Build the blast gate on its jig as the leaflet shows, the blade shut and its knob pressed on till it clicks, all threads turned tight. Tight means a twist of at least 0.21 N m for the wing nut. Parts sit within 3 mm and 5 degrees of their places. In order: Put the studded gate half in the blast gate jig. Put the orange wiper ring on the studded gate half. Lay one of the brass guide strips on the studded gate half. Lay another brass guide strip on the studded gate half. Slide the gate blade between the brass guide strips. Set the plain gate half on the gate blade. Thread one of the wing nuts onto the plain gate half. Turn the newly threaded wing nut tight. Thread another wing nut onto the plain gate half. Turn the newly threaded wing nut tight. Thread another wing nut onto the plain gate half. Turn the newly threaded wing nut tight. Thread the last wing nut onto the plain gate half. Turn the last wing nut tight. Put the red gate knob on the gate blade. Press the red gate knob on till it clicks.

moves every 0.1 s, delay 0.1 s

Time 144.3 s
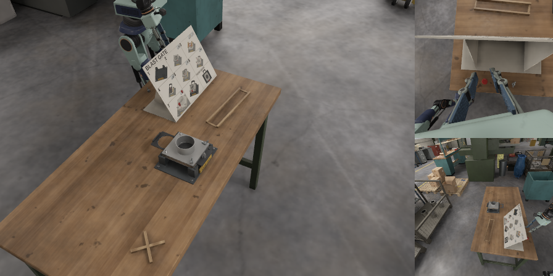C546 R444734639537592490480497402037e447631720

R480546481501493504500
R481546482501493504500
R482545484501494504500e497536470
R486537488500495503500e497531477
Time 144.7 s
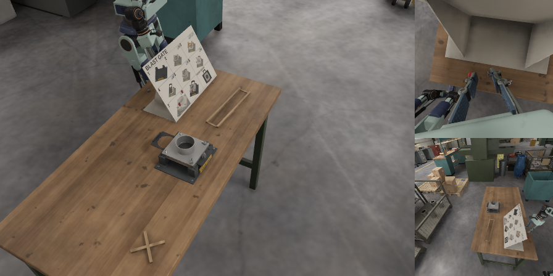C546 R434758630531595498494500400037e446646703

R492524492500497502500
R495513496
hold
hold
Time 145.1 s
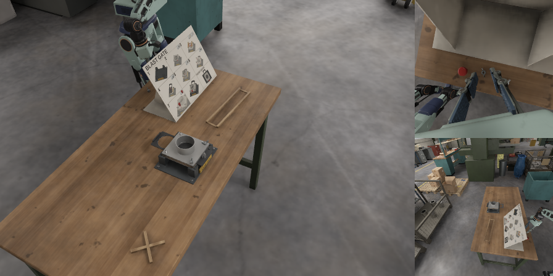C546 R430768627529596500498501400037e444656696

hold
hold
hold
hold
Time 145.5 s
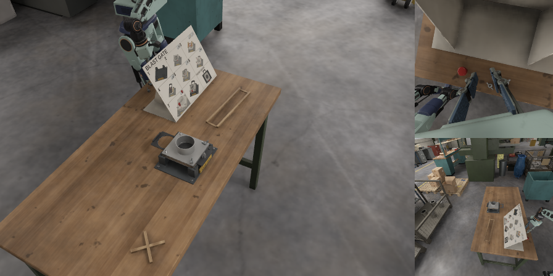C546 R430767627529596499497500400037e445656696

R500488500500499500500
R499476500500498501500
R495470499499494504500
R492473499498489507500
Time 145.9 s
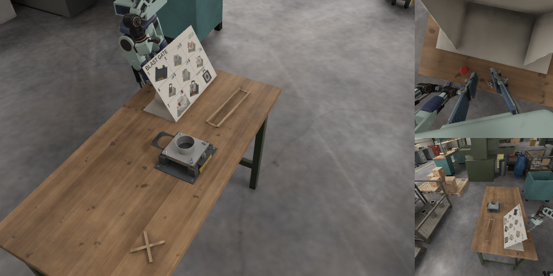C546 R429761627528596500500500400037e444653697

R490482498498486508500
R488493499498485509500
R489504499498484510500
R489512498498484510500
